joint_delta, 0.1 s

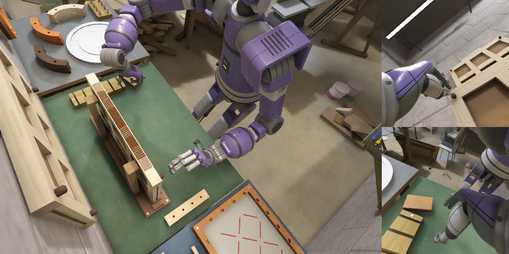R joints 86 35 -87 89 87 -103 -125, 418 -184 126, 22 -16 -96, -97 -8 -21, 78, tips 15 0 124, 24 93 125, 7 93 126, -10 40 66. L joints -7 13 14 113 22 34 -5, 423 333 279, 98 17 -3, -2 -1 -100, 0, tips 16 -44 124, 24 -53 125, 6 -51 126, -10 -41 60. Torso joints 496. Base. Camera 558 517 927, -33 -40 -85, -89 42 15

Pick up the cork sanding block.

R508489421512469495491501t500500500i501500500m500500500r500500499 L500500500500500500500501t499496499i499502499m500501499r500500500 B500500500
